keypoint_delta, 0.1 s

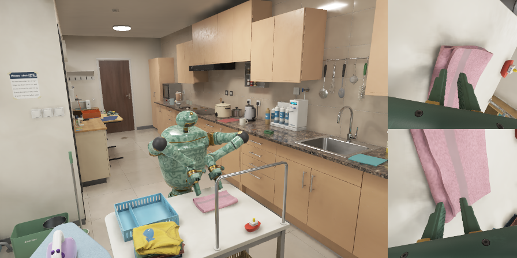R 6 775 1488, 28 76 -59, 33 -65 -68, 25. L 154 773 1557, 28 76 -59, 33 -65 -68, 19. Base. Camera 824, -1 22 97, 100 3 0

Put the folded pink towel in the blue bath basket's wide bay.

R497491506495509513499507504 L497493506498505503494508512 B500500500
